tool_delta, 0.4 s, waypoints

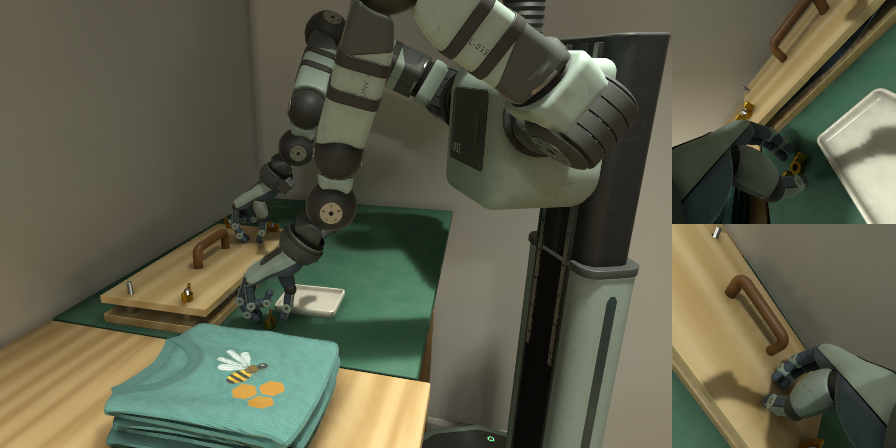R -169 319 901, 1 100 0, -99 1 14, 16, tips 13 24 105, 20 53 105, 5 52 105, -8 34 55. L -103 357 659, 0 100 -1, 100 0 -8, 28, tips 13 -19 105, 20 -59 105, 5 -60 105, -8 -34 55. Base. Camera 378, 0 31 95, 100 1 0

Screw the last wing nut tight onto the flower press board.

R499500510500499500485t501504499i500500500m500500500r500500500 L499499505500500500501t500500500i499500500m500500500r500500500
